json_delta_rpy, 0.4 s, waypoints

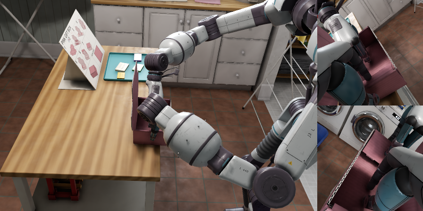R 603 -43 863, 7 0 -100, 4 100 1, 4, tips 21 41 153, 24 77 154, 9 54 93. L 609 105 905, 7 -3 -100, 4 100 -3, 18, tips 22 -33 153, 22 -89 155, 8 -54 93. Base. Camera 647 1052 1772, -4 -79 -61, -100 1 6

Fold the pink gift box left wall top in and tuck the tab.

{"right": {"position": {"x": -0.4, "y": 0.9, "z": -13.6}, "rotation": {"roll": -0.3, "pitch": 0.3, "yaw": 0.4}, "grip": 0.11, "thumb": {"thumb_x": 1.0, "thumb_y": -2.8, "thumb_z": 1.7}, "index": {"index_x": -2.0, "index_y": 12.2, "index_z": 2.9}, "middle": {"middle_x": 0.0, "middle_y": 0.3, "middle_z": -0.1}}, "left": {"position": {"x": 0.9, "y": -0.3, "z": -11.8}, "rotation": {"roll": 0.0, "pitch": 0.2, "yaw": 0.0}, "grip": 0.11, "thumb": {"thumb_x": -0.4, "thumb_y": -3.9, "thumb_z": 0.0}, "index": {"index_x": -0.1, "index_y": 0.5, "index_z": 0.1}, "middle": {"middle_x": 0.7, "middle_y": -0.1, "middle_z": -0.3}}, "base": {"forward": 0.0, "left": 0.5, "turn_left": 0.0}}
